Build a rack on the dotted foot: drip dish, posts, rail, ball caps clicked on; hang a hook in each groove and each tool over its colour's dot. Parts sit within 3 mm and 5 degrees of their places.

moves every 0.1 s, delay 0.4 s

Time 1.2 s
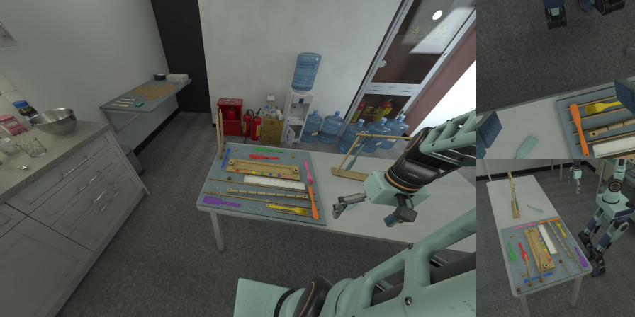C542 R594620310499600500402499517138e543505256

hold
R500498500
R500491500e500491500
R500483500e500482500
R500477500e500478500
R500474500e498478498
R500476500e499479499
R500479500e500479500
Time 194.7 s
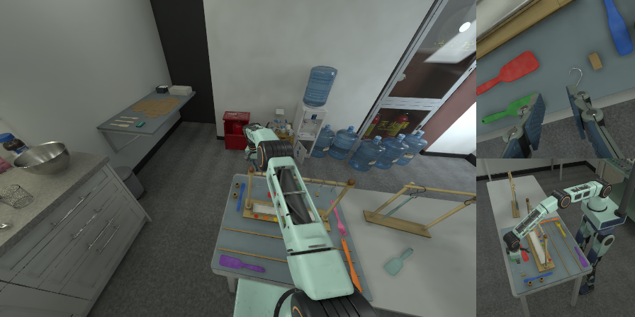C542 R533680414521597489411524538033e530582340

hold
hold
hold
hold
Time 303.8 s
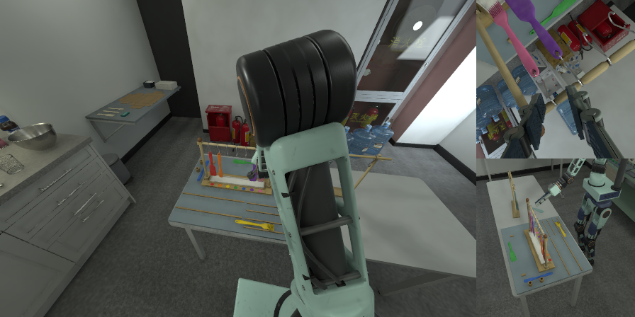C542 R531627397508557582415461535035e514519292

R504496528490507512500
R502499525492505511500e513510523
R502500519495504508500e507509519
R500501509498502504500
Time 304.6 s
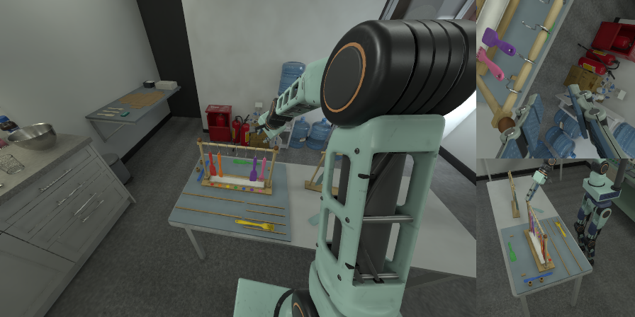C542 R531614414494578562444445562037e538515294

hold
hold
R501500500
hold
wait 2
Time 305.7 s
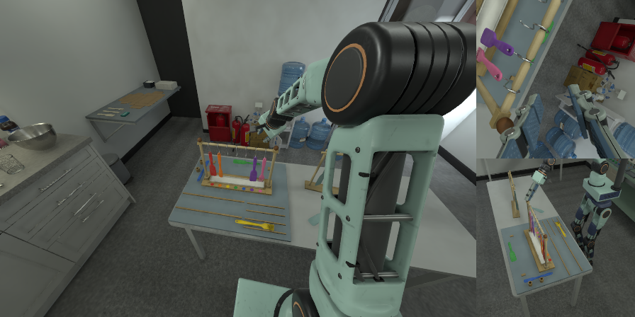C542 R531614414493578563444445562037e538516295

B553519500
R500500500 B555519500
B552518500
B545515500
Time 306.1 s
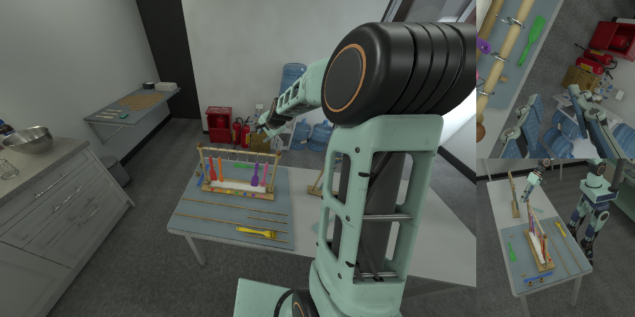C542 R531614414493578562444445562037e539516292

B534512500
B521508500
hold
hold
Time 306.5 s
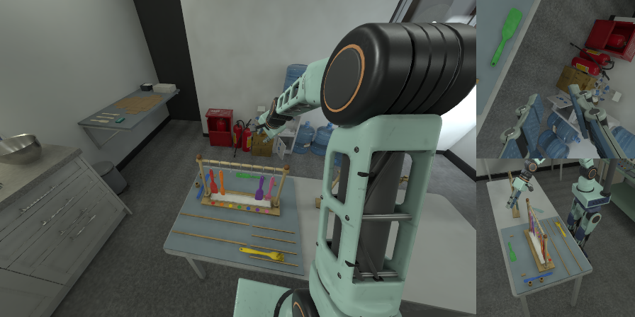C542 R531614414493578562444446563037e539516292

hold
hold
hold
hold
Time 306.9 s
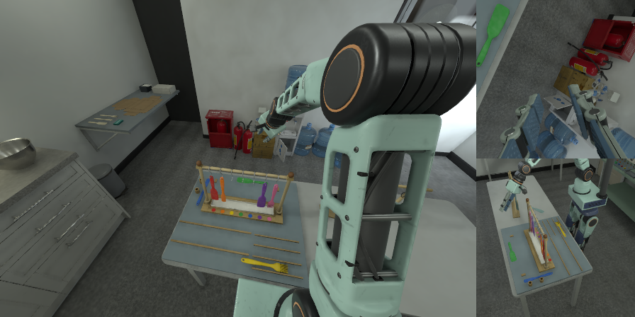C542 R531614414493578562444446563037e538516295

hold
R499511501497502502500
R499525502494505504500
R502539504490509506500
R505548504488511508500
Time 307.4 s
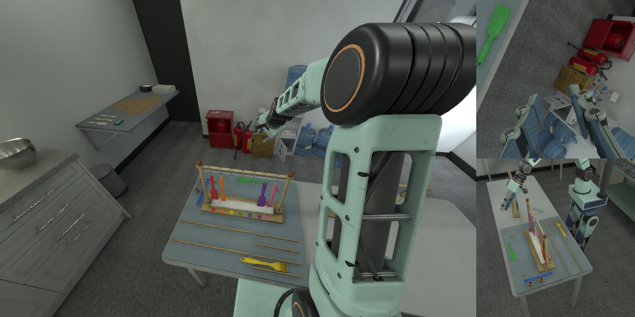C542 R531614414493578562444445562037e538516295

R506553504487512509500
R508555503486513509500
R507554503486513508500
R507555503486513508500
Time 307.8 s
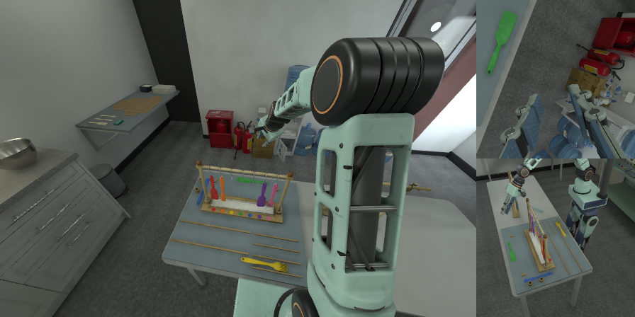C542 R532623415493583555452448571037e537520302

R508555503486513509500
R508554503487513509500
R508554503487513509500
R506554504487513509500
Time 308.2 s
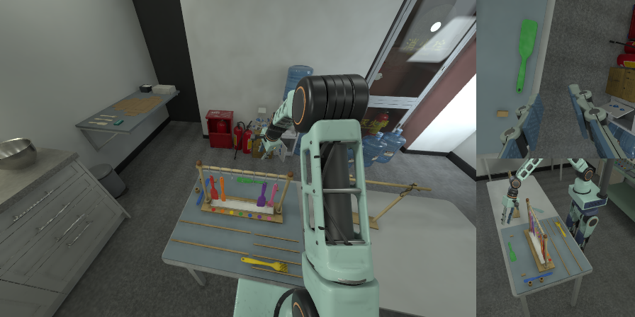C542 R534647417491592538474461588037e538534318

R507552504487513508500
R506547503488512508500
R505535502492509506500
R504523502495505504500
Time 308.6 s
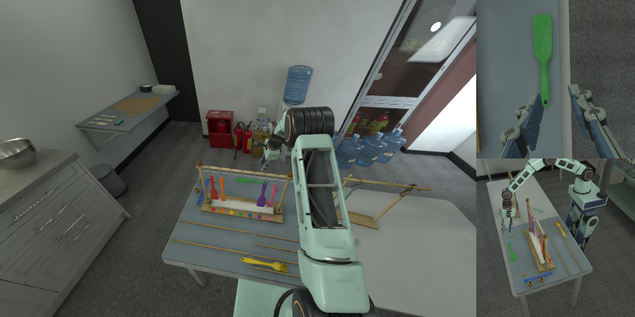C542 R538671418484597520496479598037e541555332

R502511502498503502500
hold
hold
hold
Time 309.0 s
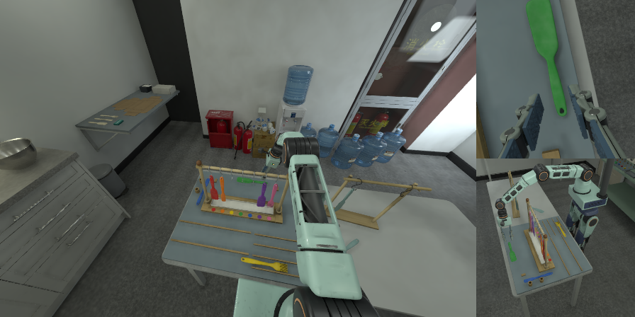C542 R540691419475597505515498599037e546580340

hold
hold
hold
hold
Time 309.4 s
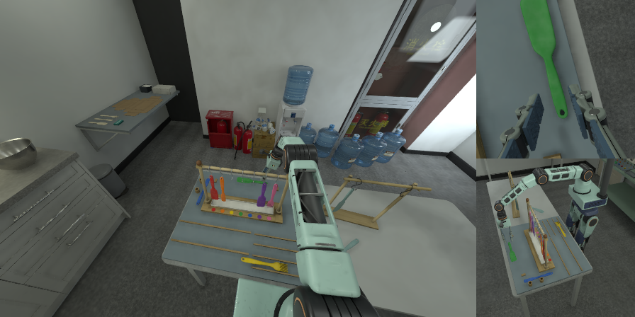C542 R541694420473596504518501598037e548585341

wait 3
R497509500
R495518500
R494521500500499500500
R496517500
R497512500
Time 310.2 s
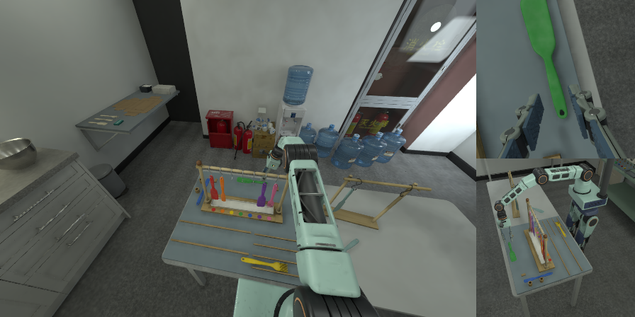C542 R541694420473596504517500598037e548585341

R497509501
R498508501
R499508500
R499505500
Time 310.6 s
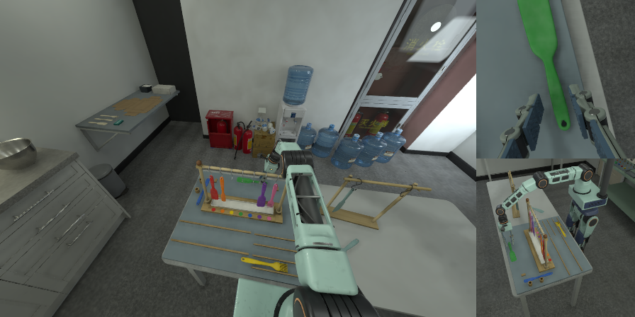C542 R538703420473596504516501599037e547592341

hold
hold
R500501500500500500474
hold
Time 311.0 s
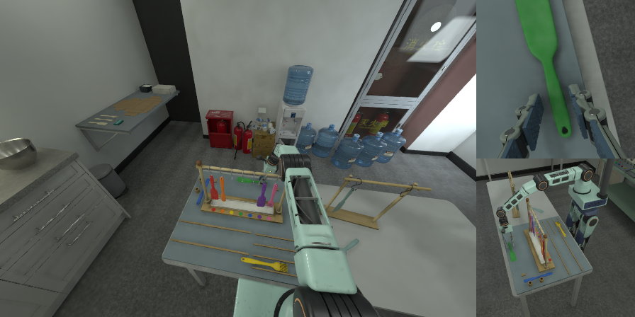C542 R537706420473596504517500599037e547596342

hold
hold
hold
R500500500500500500497
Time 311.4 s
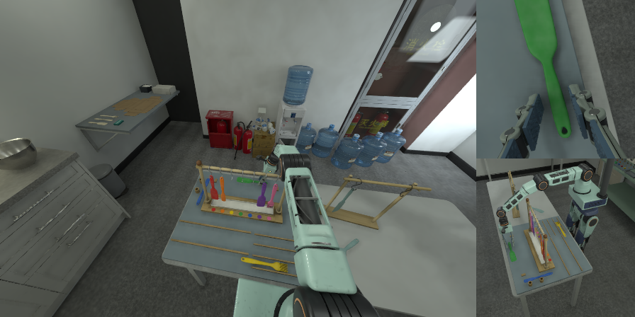C542 R537706420473596504517500599035e546595342

hold
R500500500500500500497
R500500500500500500497
R500500500500500500497
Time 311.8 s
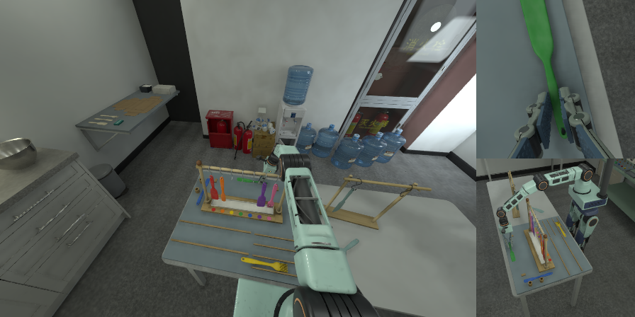C542 R537706420473596504517500599013e546596342

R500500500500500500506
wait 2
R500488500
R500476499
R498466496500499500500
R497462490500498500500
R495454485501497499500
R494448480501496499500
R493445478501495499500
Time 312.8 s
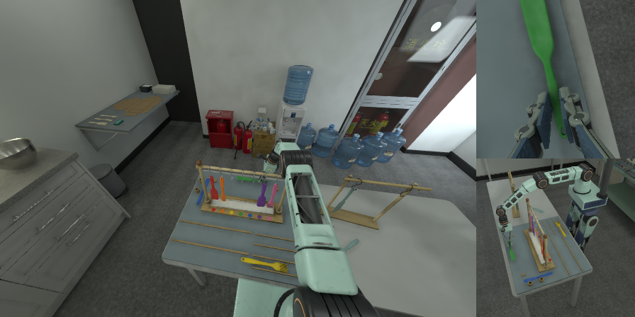C542 R537701420473596505517500599013e546590341

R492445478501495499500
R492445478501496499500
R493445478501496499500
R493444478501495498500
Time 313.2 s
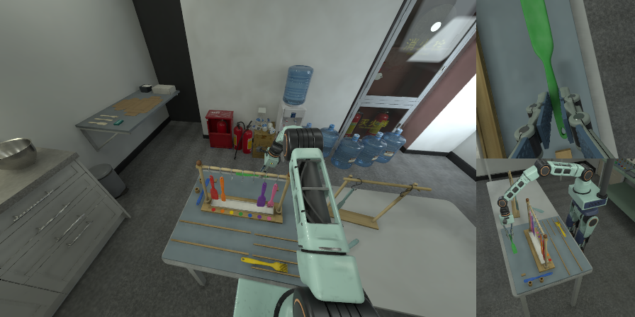C542 R536681414474596506513497599014e544566337

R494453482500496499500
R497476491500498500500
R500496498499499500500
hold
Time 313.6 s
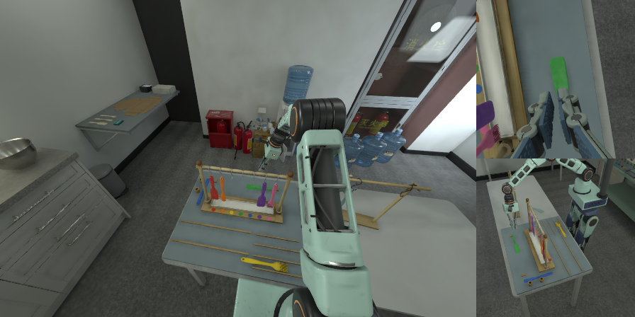C542 R532657404476597508507493600009e541543325

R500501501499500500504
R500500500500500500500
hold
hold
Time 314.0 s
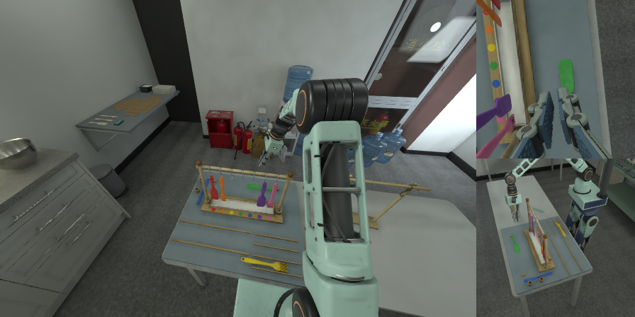C542 R531645399476597508503492600009e540534318

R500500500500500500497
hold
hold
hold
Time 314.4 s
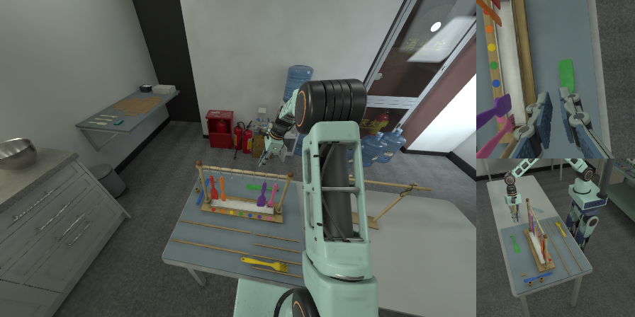C542 R531645399476597508503493600013e540534318

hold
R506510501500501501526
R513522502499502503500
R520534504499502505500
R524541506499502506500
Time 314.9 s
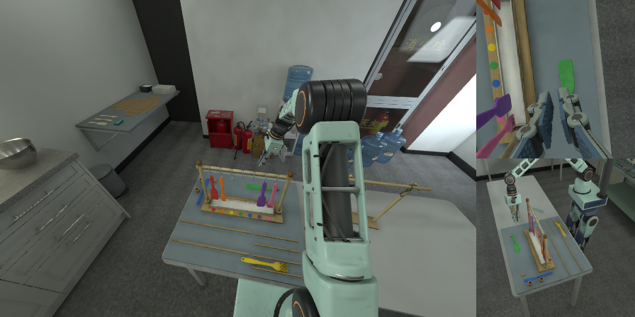C542 R531645399476597508503493600010e540534318

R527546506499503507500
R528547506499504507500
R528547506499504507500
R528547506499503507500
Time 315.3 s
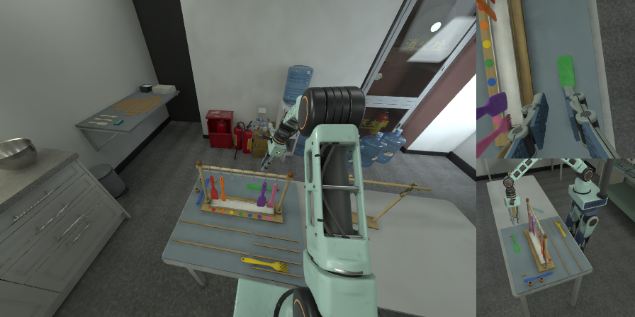C542 R536653400473596507505494600031e544539322

R527546506500503507500
R525541505500503506500
R519531503500503504500
R512521503500502503500
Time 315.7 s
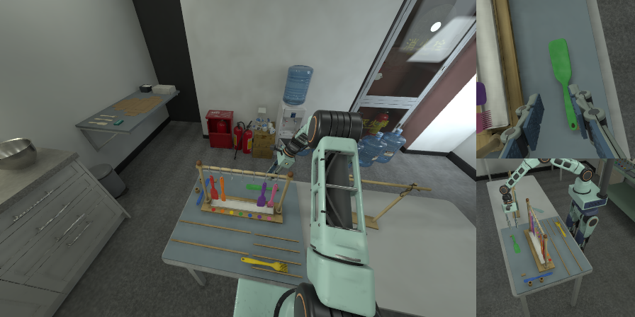C542 R548674403463593506510497599036e557556331

R506511502
hold
hold
hold
